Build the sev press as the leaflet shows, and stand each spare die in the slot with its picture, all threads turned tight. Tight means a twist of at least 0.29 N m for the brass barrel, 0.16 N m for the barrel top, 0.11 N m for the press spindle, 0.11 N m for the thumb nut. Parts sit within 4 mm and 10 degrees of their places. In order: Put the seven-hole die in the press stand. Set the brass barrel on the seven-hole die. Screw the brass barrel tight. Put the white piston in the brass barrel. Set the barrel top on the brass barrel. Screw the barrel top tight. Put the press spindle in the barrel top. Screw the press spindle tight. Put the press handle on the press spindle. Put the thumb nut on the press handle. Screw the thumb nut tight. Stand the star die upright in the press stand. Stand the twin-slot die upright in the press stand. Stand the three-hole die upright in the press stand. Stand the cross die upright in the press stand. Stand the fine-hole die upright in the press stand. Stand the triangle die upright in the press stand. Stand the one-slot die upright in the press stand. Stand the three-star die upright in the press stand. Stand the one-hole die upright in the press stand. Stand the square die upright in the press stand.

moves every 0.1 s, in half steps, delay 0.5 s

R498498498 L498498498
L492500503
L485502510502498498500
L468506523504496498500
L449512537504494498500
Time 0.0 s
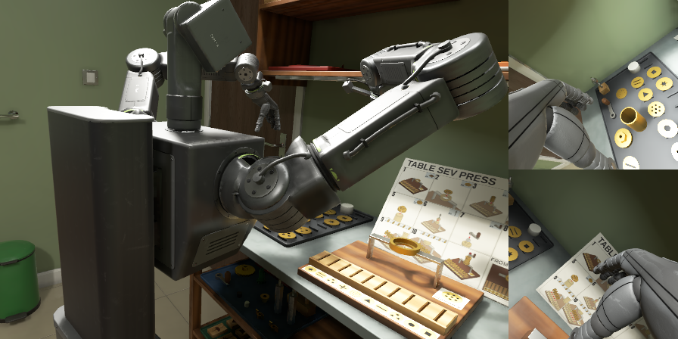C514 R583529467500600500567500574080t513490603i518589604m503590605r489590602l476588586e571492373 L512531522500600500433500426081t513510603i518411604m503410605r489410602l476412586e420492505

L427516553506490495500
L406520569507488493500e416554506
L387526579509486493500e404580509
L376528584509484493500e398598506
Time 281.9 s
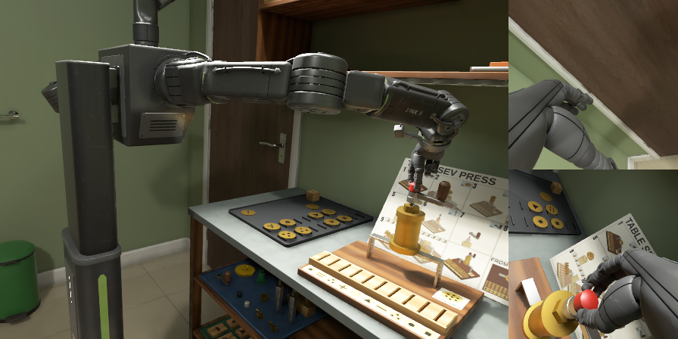C514 R599551447499600498539502592018t511522604i521553606m506554605r492533551l482533546e525497399 L383515641516594530457534417081t513510603i518411604m503410605r489410602l476412586e329518555

R500496498499608494500
R500496498498568496500
R500496498498532496500r499501499l500501499
hold
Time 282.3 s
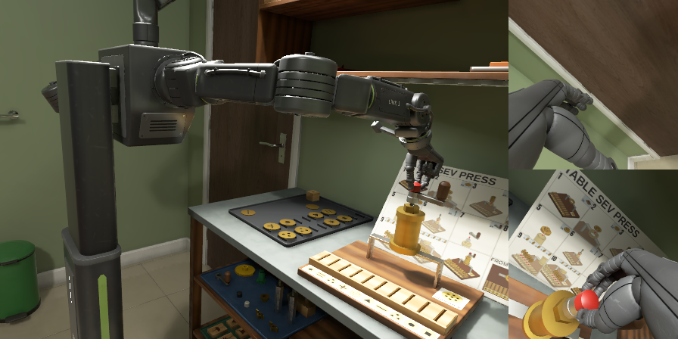C514 R600551447498600499590502543018t511523604i521553606m505554605r492533549l482534544e520498393 L383514641516594530456534417081t513510603i518411604m503410605r489410602l476412586e329518555

hold
hold
Rt502510497i499494498m500496498r500501500
R498496498500494500500t501503499i500498499m500499499
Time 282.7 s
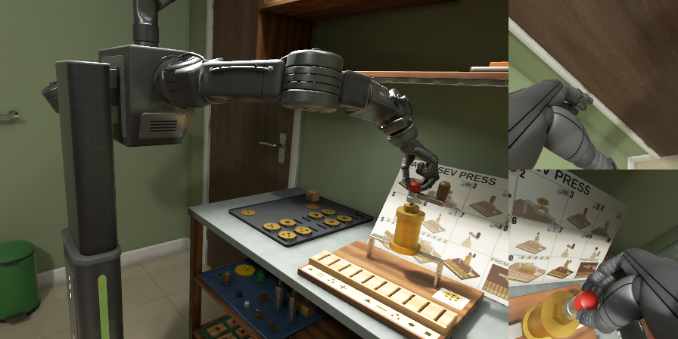C514 R600551447500600500599501483018t512522604i521553606m505554605r492534548l482534543e523496397 L383514641516594530456534417081t513510603i518411604m503410605r489410602l476412586e329518555

R498496500500460502500t500499500i500501500m500501500r500499500
R496496500500420502500t500499500i500502500m500501500r500499500
R496498498500390502500t500499500i500502500m500502500
R496498496502378500500t500498500i500502500m500502500
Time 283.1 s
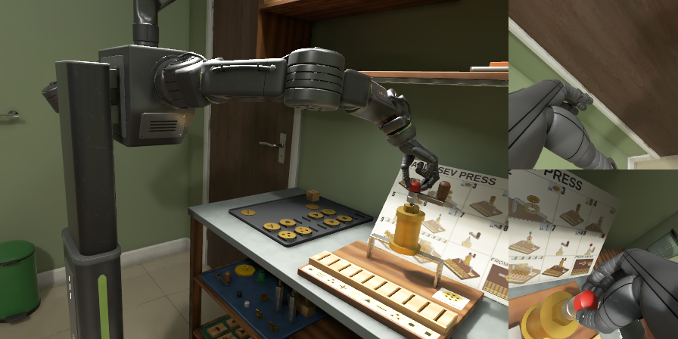C514 R600551447500600500598500478018t512522604i520552605m505553605r491535547l482535543e524496398 L383514641516594530456534417081t513510603i518411604m503410605r489410602l476412586e329518555

R498498496504374498500t500495500i500507500m500506500r500500501l500500501
R500496498504374498500t500497500i499506500m500506500r500500503l501498502
R500496498504372498500m500504500r500499503l500499503
R500496500502372498500t501500500r500499505l501498505
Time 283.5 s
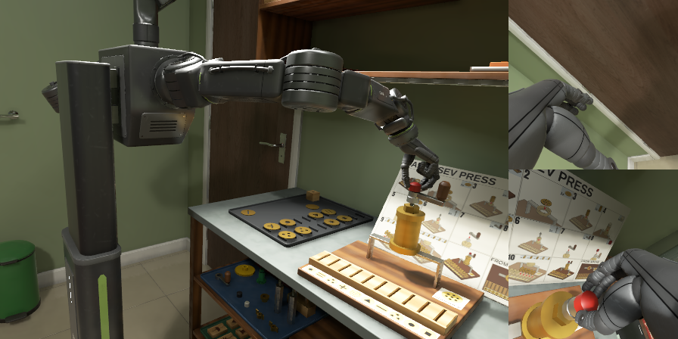C514 R600551447499600499600501497022t512520604i521554605m505555605r491535547l482535543e522497396 L383514641516594530456534417081t513510603i518411604m503410605r489410602l476412586e329518555

R500496502504372498500l500499504e558486581
R498496504504378500500m501500500r500500503l500500503
R498494504506412497500r500500502l500500501
R496496504504450500500l500500501
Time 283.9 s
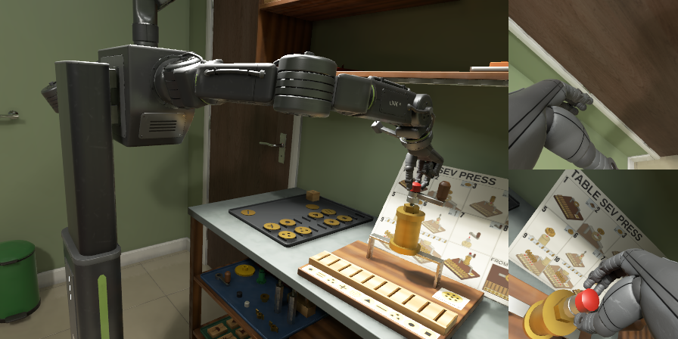C514 R599551446498600499578502563031t512516604i521560605m505560605r491535549l482535543e520498393 L383514641516594530456534417081t513510603i518411604m503410605r489410602l476412586e329518555

Rr500500501
R496498498r500500501l501500501
hold
hold
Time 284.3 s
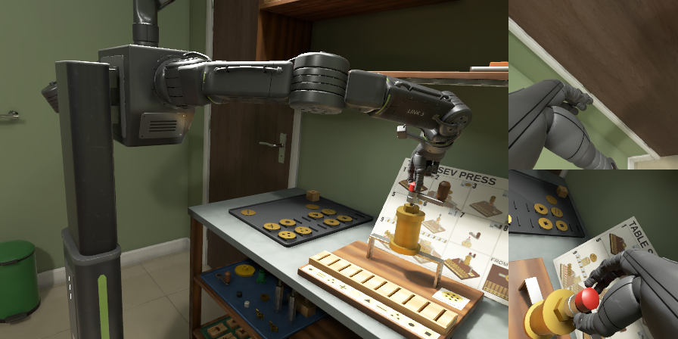C514 R600551446499600498517502598032t513516604i520561605m505562605r492534553l482533548e528497404 L383514641516594530456534417081t513510603i518411604m503410605r489410602l476412586e329518555

Rt500505500i500494500m500495500
hold
Rt500505500i500494500m500495500
Rt500501500i500494500m500495500
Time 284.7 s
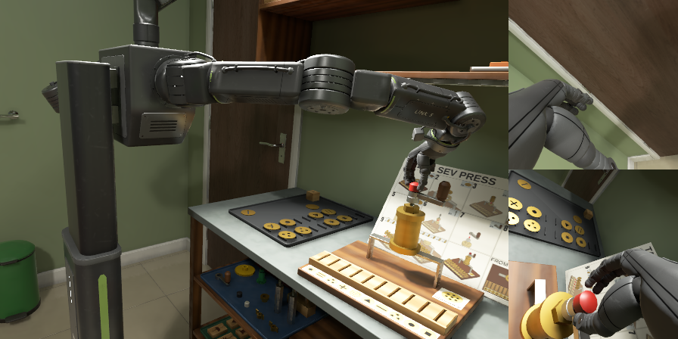C514 R599551447500600500495500600032t513516604i520561605m506562605r492534555l482533549e532497410 L383514641516594530456534417081t513510603i518411604m503410605r489410602l476412586e329518555

Rt500499500i500494500m500495500
Ri500499500m500495500
Rt500506499i499497499m500499499
Rt501512497i499495498m499498498r500500498l500500498
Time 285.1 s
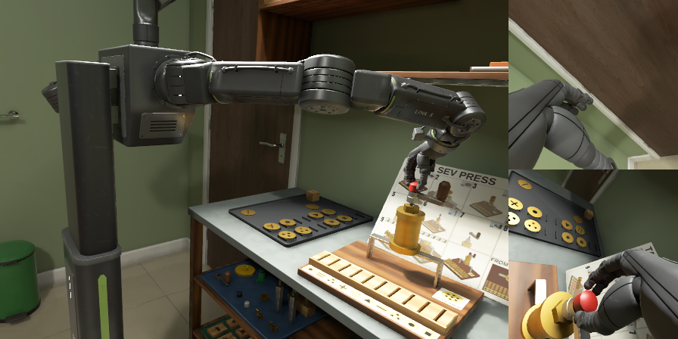C514 R599551447499600500495500600025t513520604i520557606m506558605r492534555l482533550e532497410 L383514641516594530456534417081t513510603i518411604m503410605r489410602l476412586e329518555

Rt501514497i499494498m499497498
Rm500496498r500500497
R500498498500522498500i499493498m500495498l501500498
R500498498498562498500t501509498m500496499r500500498
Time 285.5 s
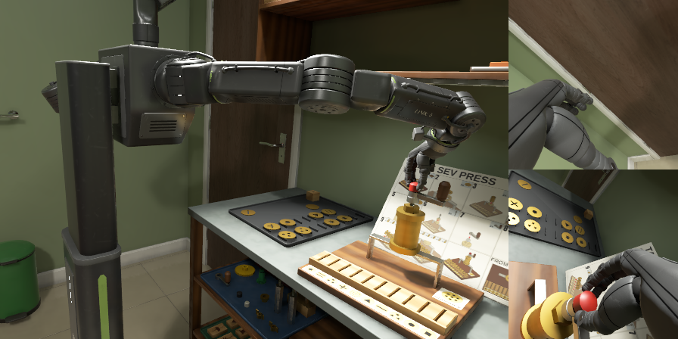C514 R599551447499600500496500600022t513519605i520553606m506554606r492534555l482533550e532497410 L383514641516594530456534417081t513510603i518411604m503410605r489410602l476412586e329518555

R498498498498598498500r500500498l500500498
R498498498500618498500t501510498m500496499r500500498l500500498
R498498498502624498500t501511497m500495498r500500498
R500498498504626498500t502512497i499492498m500494498r500500498l500501498
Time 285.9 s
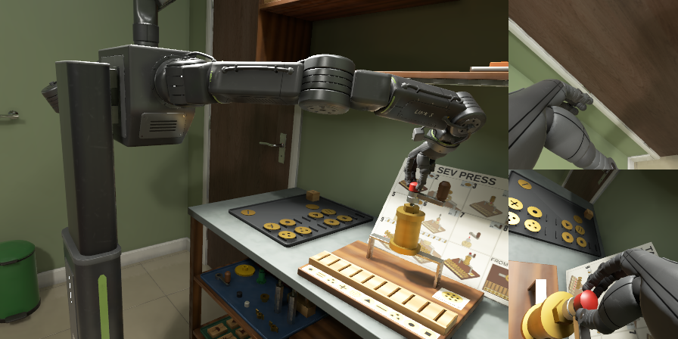C514 R599551447499600500496500600019t513522604i520554606m505555605r492533553l482533548e532497410 L383514641516594530456534417081t513510603i518411604m503410605r489410602l476412586e329518555

R500498500504628496500i498491497m500493497r500501498
R500498500502628496500
R500496500500628496500t503512497r500501499l500501499
R500496498500628496500r500501499e525480534
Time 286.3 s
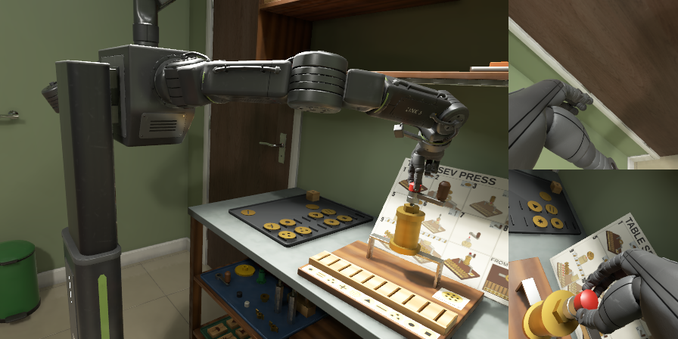C514 R599551447499600498539503592019t512522604i520554606m505555605r492533551l482533546e525497399 L383515641516594530457534417081t513510603i518411604m503410605r489410602l476412586e329518555

R502496498500608496500
R500496498500568496500
R500496498498532496500
Rm499494498r499501499
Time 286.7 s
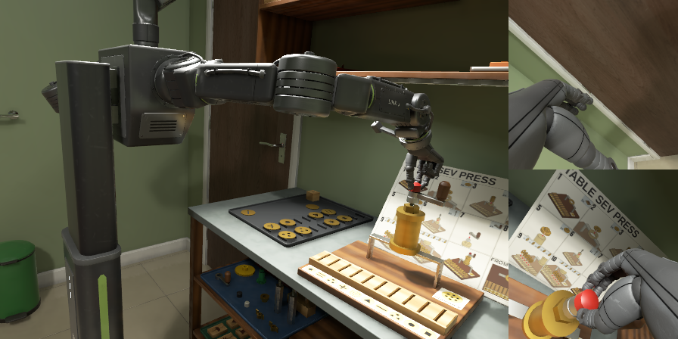C514 R600551447498600499590502543018t512523604i520553605m506554605r492534548l482534544e520498392 L383514641516594530456534417081t513510603i518411604m503410605r489410602l476412586e329518555

hold
hold
R498496498500500500500t502510498i499494499m500496499
R498496498500494500500t500503499i500498499m500499499
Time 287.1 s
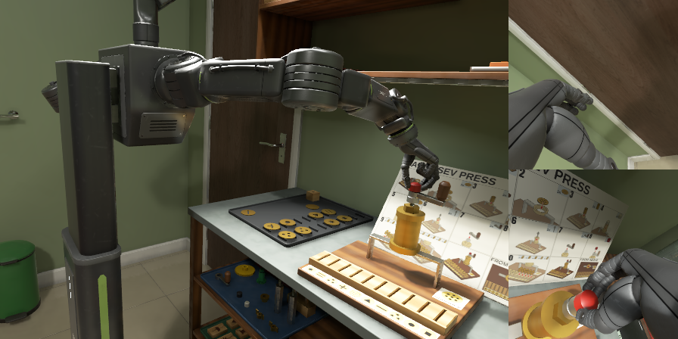C514 R600551447499600500598501483019t512522604i520553605m506554605r492535548l482535543e523496397 L383514641516594530456534417081t513510603i518411604m503410605r489410602l476412586e329518555

R498496498500460500500t500499500i500501500m500501500
R498498500500420502500t500499500i500501500m500501500
R496498498500390502500t500499500i500502500m500502500
R496498498502378500500t500498500i500502500m500503500
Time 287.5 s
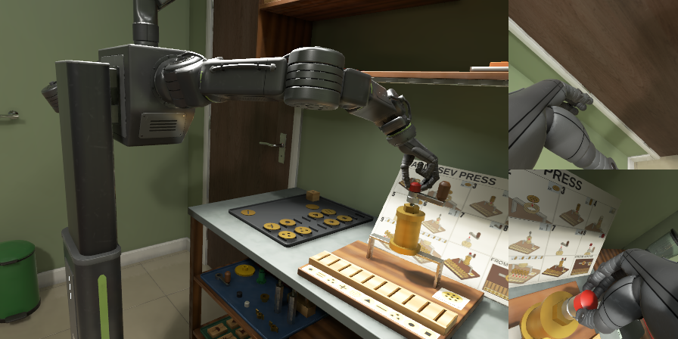C514 R600551447500600499598500478019t513522604i520553605m505553605r491536547l482535543e524495398 L383514641516594530456534417081t513510603i518411604m503410605r489410602l476412586e329518555

R498498496502374500500t500495500i500507500m500506500r500500501l500500501
R500498498504372498500t500497500i500506500m500506500l500500502
R500496498504372498500m500503500r501499505l500499503
R500496500504372498500i500501500r500499503l501498505
